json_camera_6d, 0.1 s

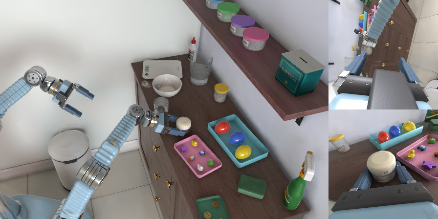R 79 79 1353, 93 24 26, 2 69 -72, 66. L -335 -18 1258, 80 52 28, -59 70 39, 94. Camera 1804, 1 -73 -69
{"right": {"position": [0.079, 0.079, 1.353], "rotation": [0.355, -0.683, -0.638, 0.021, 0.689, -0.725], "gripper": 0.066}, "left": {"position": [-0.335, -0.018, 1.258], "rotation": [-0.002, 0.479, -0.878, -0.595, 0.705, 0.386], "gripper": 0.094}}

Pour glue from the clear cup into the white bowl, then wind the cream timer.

{"right": {"position": [0.079, 0.079, 1.354], "rotation": [0.351, -0.684, -0.639, 0.021, 0.688, -0.725], "gripper": 0.082}, "left": {"position": [-0.335, -0.018, 1.258], "rotation": [-0.002, 0.479, -0.878, -0.595, 0.705, 0.386], "gripper": 0.094}}
